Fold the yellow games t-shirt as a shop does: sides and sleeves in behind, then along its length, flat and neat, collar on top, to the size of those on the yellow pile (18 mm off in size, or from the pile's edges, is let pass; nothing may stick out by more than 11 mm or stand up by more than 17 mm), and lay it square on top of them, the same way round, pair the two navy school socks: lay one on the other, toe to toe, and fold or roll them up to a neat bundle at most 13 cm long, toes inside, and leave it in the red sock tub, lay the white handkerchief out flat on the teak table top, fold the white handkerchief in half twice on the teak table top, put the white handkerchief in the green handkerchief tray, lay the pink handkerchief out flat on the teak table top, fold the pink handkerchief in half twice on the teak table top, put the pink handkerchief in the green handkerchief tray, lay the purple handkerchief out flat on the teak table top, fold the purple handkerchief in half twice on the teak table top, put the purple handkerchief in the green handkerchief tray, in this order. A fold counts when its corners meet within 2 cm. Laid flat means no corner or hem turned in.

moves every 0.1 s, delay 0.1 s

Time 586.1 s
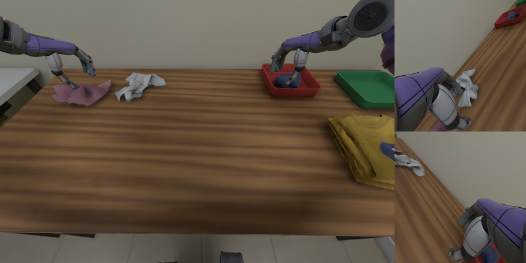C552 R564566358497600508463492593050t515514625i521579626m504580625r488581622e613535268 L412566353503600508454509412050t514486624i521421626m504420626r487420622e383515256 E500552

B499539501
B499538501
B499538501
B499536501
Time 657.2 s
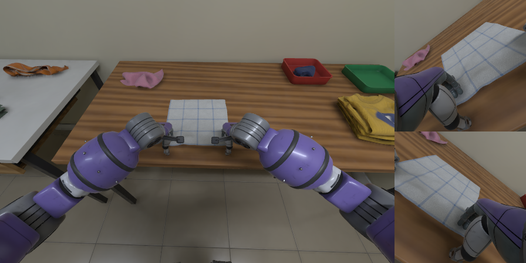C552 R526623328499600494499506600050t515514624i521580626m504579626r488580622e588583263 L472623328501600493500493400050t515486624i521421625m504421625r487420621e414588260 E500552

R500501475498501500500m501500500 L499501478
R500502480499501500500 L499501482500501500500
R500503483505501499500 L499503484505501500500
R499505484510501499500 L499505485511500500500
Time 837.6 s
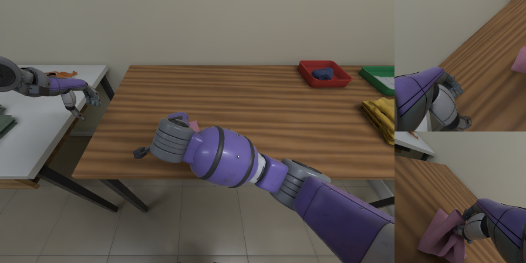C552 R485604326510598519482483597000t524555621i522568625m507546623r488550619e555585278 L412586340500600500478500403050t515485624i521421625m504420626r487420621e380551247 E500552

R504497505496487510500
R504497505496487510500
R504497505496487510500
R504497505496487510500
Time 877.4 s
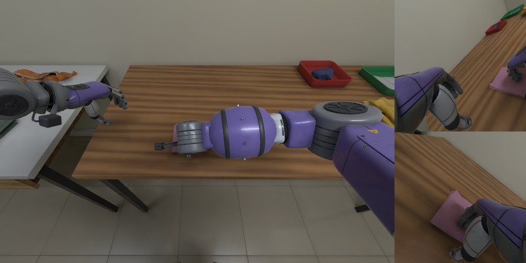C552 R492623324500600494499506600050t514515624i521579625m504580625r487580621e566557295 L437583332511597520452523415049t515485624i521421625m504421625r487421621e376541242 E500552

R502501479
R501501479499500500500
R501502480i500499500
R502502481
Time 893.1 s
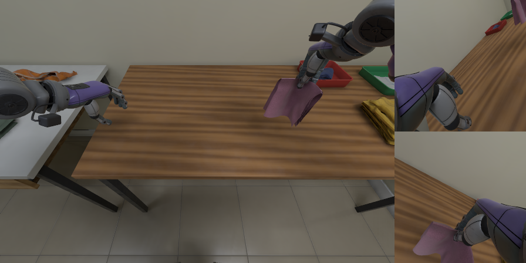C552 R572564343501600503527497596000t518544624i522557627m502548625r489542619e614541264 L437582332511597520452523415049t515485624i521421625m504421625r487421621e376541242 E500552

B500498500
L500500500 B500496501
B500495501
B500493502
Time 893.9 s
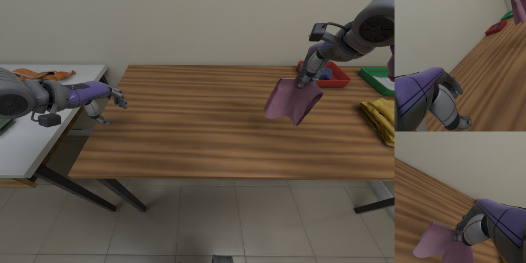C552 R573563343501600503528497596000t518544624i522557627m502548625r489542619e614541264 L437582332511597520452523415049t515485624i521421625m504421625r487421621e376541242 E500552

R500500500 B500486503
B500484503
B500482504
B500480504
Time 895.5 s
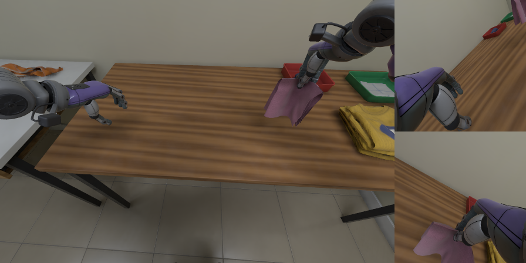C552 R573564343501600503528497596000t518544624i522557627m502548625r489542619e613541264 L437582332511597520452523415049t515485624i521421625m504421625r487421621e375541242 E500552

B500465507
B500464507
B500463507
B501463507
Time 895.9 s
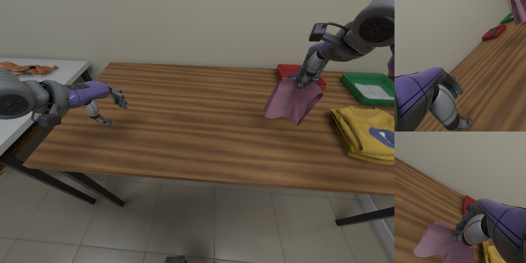C552 R573564343501600503528497596000t518544624i522557627m502548625r489542619e614541264 L437582332511597520452523415049t515485624i521421625m504421625r487421621e376541242 E500552

B501462508
B500461508
B500460508
B500460508
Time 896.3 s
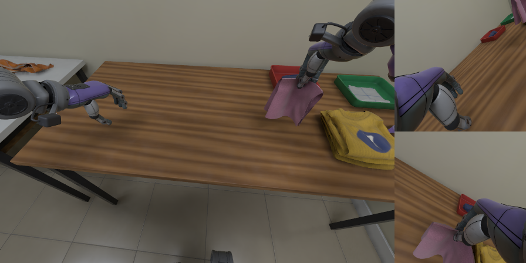C552 R573564343501600503528497596000t518544624i522557627m502548625r489542619e614541264 L437582332511597520452523415049t515485624i521421625m504421625r487421621e376541242 E500552

B501459508
B501460508
B500459508
B500459508
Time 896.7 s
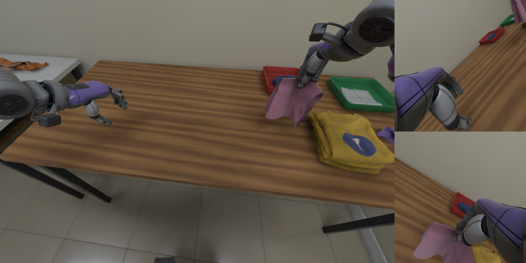C552 R573563343501600503528497596000t518544624i522557627m502548625r489542619e614541264 L437582332511597520452523415049t515485624i521421625m504421625r487421621e376541242 E500552

B500458508
B500458508
B500458508
B501458508
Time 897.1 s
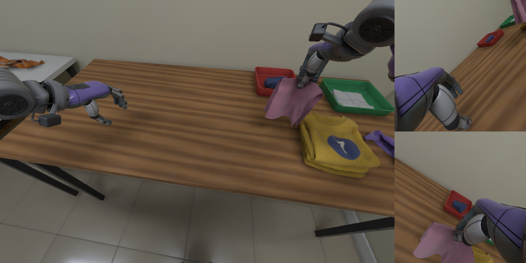C552 R572564343501600503528497596000t518544624i522557627m502548625r489542619e613541264 L437582332511597520452523415049t515485624i521421625m504421625r487421621e375541242 E500552

B501458508
B500458508
B500458508
B500458508
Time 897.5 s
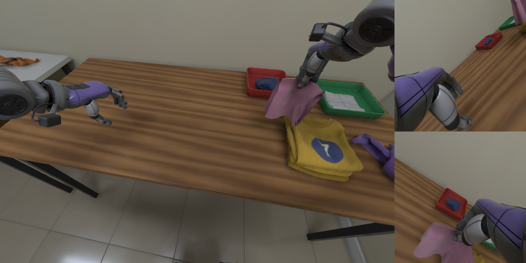C552 R572564343501600503528497596000t518544624i522557627m502548625r489542619e613541264 L437582332511597520452523415049t515485624i521421625m504421625r487421621e375541242 E500552

B501460508
B501460508
B500459508
B500459508
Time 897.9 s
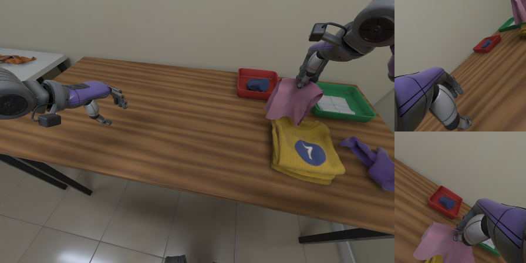C552 R573564343501600503527497596000t518544624i522557627m502548625r489542619e614541264 L437582332511597520452523415049t515485624i521421625m504421625r487421621e376541242 E500552

B500461508
B500462508
B501463507
B501463507
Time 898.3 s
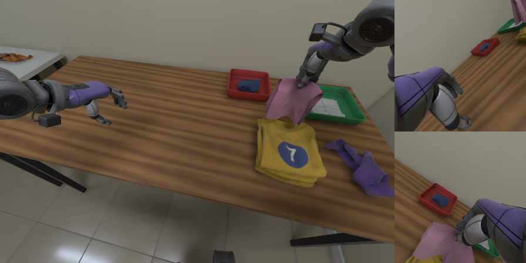C552 R572564343501600503527497596000t518544624i522557627m502548625r489542619e613541264 L437582332511597520452523415049t515485624i521421625m504421625r487421621e375541242 E500552

B500463507
B500464507
B500465507
B500465507
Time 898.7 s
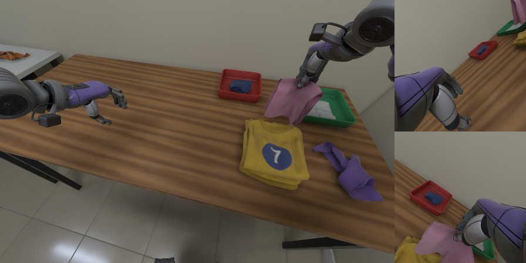C552 R572564343501600503527497596000t518544624i522557627m502548625r489542619e613541264 L437582332511597520452523415049t515485624i521421625m504421625r487421621e375541242 E500552

B500467506
B500469506
B501469506
B501470506
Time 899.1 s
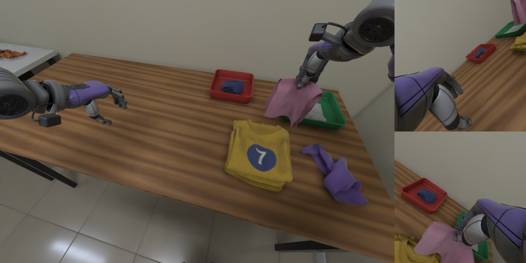C552 R572564343501600503527497596000t518544624i522557627m502548625r489542619e613541264 L437582332511597520452523415049t515485624i521421625m504421625r487421621e375541242 E500552

B500471506
B500473505
B500474505
B500476505
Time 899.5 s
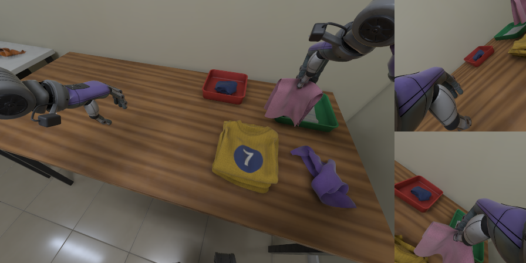C552 R572564343501600503528497596000t518544624i522557627m502548625r489542619e613541264 L437582332511597520452523415049t515485624i521421625m504421625r487421621e375541242 E500552

B500476505
B500478504
B500480504
B500481504
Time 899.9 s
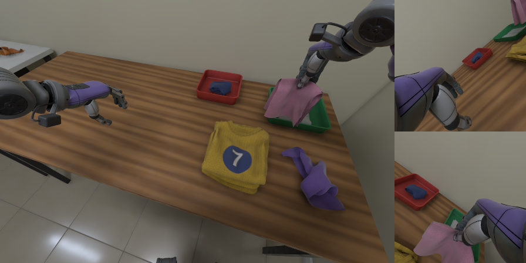C552 R572564343501600503528497596000t518544624i522557627m502548625r489542619e613541264 L437582332511597520452523415049t515485624i521421625m504421625r487421621e375541242 E500552

B500482503
B500484503
B500486503
B500487503
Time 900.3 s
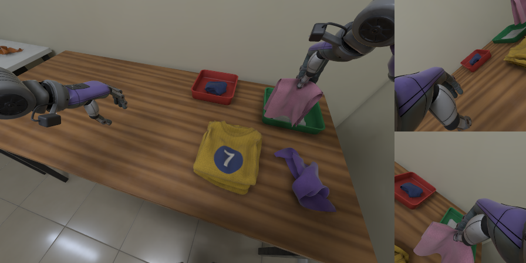C552 R572564343501600503527497596000t518544624i522557627m502548625r489542619e613541264 L437582332511597520452523415049t515485624i521421625m504421625r487421621e375541242 E500552

B500489502
B500490502
B500492501
B500494501
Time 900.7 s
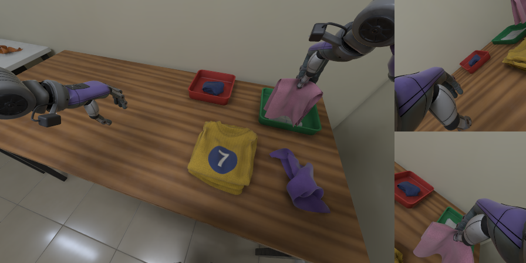C552 R572564343501600503527497596000t518544624i522557627m502548625r489542619e613541264 L437582332511597520452523415049t515485624i521421625m504421625r487421621e375541242 E500552

B500495501
hold
B500498500
hold
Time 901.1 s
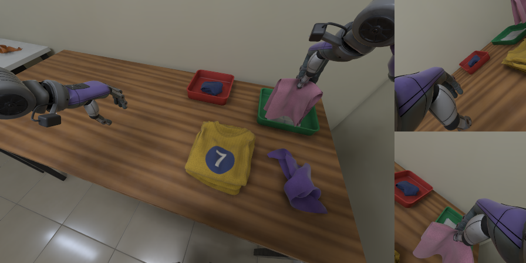C552 R573564343501600503528497596000t518544624i522557627m502548625r489542619e613541264 L437582332511597520452523415049t515485624i521421625m504421625r487421621e375541242 E500552

hold
hold
hold
hold
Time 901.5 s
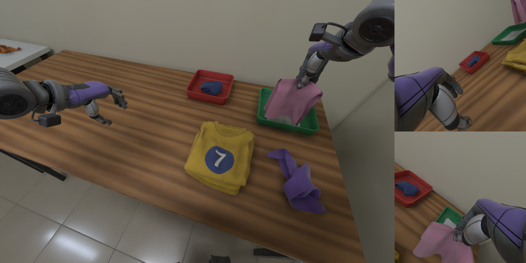C552 R573564343501600503528497596000t518544624i522557627m502548625r489542619e614541264 L437582332511597520452523415049t515485624i521421625m504421625r487421621e376541242 E500552

hold
hold
hold
hold
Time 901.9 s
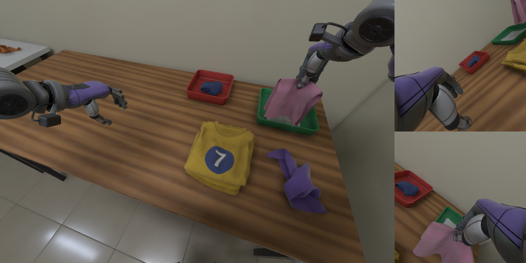C552 R573564343501600503528497596000t518544624i522557627m502548625r489542619e614541264 L437582332511597520452523415049t515485624i521421625m504421625r487421621e376541242 E500552

hold
hold
R504506500500499500500
R508512500500498500500
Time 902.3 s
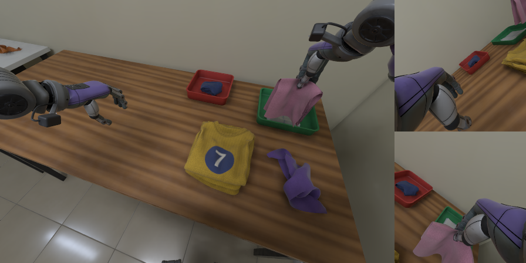C552 R573564343501600503528497596000t518544624i522557627m502548625r489542619e614541264 L437582332511597520452523415049t515485624i521421625m504421625r487421621e376541242 E500552

R511515500500497500500
R511516501500497500500
R512518501500497500500
R513519502500496500500
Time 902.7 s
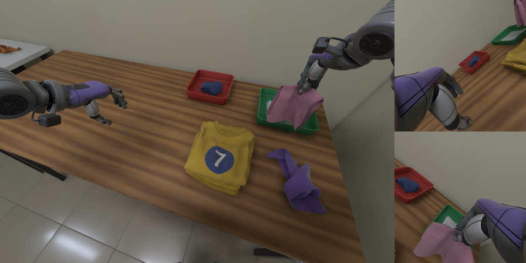C552 R577569343501600503524497597000t518544624i522557627m502548625r489542619e616542260 L437582332511597520452523415049t515485624i521421625m504421625r487421621e376541242 E500552

R514519502501496500500
R513520502501496501500
R513520503500495501500
R514520504500495500500
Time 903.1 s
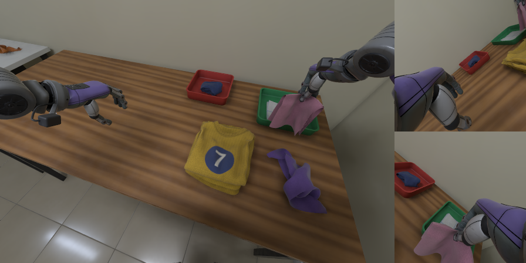C552 R582578344501600504518496598000t518544624i522557627m502548625r489542619e618543255 L437582332511597520452523415049t515485624i521421625m504421625r487421621e376541242 E500552

R513518505500495500500
R512518505500495500500
R511517507500497500500
R510516510499498500500
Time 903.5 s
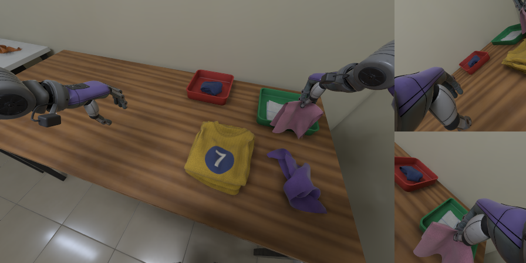C552 R588586346500600503511497599000t518544624i522557627m502548625r489542619e619544252 L437582332511597520452523415049t515485624i521421625m504421625r487421621e376541242 E500552

R509514516
R508512519499500500500
R508512521499500500500
R507511521499500500500
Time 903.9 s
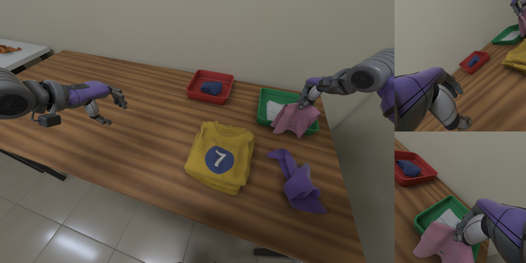C552 R592592352500600501509499600000t518544624i522557627m502548625r489542619e616547256 L437582332511597520452523415049t515485624i521421625m504421625r487421621e376541242 E500552

R506511519499500500500
R505511517499500500500
R504510515499501500500e491502513
R504509513
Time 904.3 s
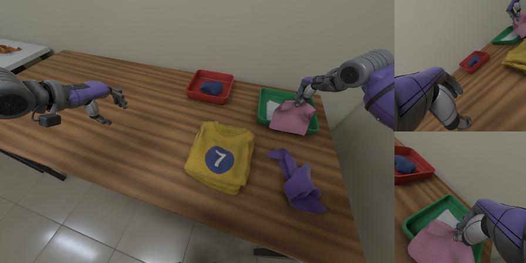C552 R594597360499600499509501600000t518544624i522557627m502548625r489542619e612550263 L437582332511597520452523415049t515485624i521421625m504421625r487421621e376541242 E500552

R504509512499500499500
R503509512
R502508511
R502508510500500500500
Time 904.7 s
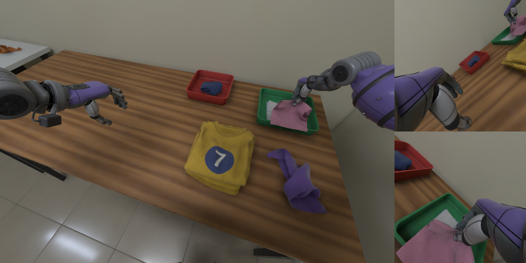C552 R596601365500600497509503600000t518544624i522557627m502548625r489542619e608551269 L437582332511597520452523415049t515485624i521421625m504421625r487421621e376541242 E500552

R503507510
R503507509499500500500
R502506508
R501505506500501500500
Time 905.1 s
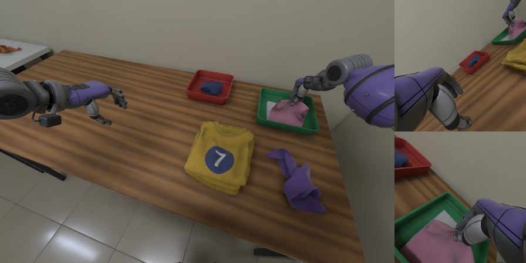C552 R597604370499600497509503600000t518544624i522557627m502548625r489542619e604553273 L437582332511597520452523415049t515485624i521421625m504421625r487421621e376541242 E500552

R501503503
hold
R500500500
hold
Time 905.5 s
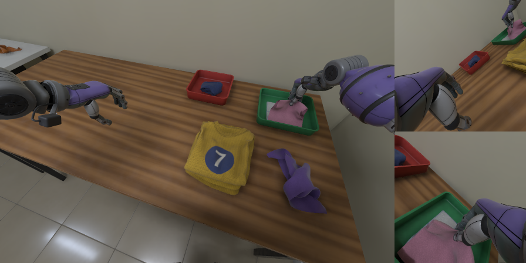C552 R597606371499600497510503599000t518544624i522557627m502548625r489542619e602553274 L437582332511597520452523415049t515485624i521421625m504421625r487421621e376541242 E500552

R500501501
R501502503
R501504505
R501507508500501499500
R501509510
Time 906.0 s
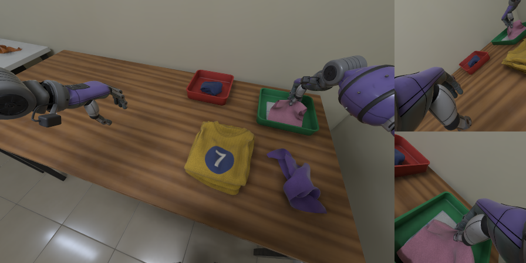C552 R598607372499600497510503599000t518544624i522557627m502548625r489542619e601553275 L437582332511597520452523415049t515485624i521421625m504421625r487421621e376541242 E500552

R502510511500501500500
R503510511500501500500
R502511510500502500500
R502511510
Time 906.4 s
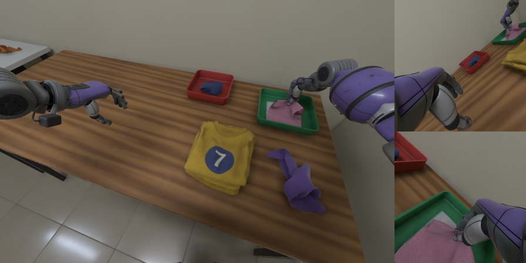C552 R599611377500600496511504599000t518544624i522557627m502548625r489542619e596554280 L437582332511597520452523415049t515485624i521421625m504421625r487421621e376541242 E500552

R502510510501502500500
R502509510
R502510508500502499500
R501508507
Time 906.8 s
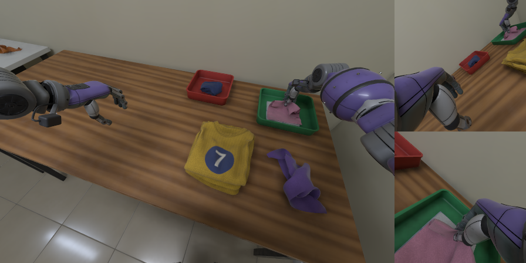C552 R599615381499600497514503599000t518544624i522557627m502548625r489542619e589555286 L437582332511597520452523415049t515485624i521421625m504421625r487421621e376541242 E500552

R501506505
R500505504500501500500
hold
hold
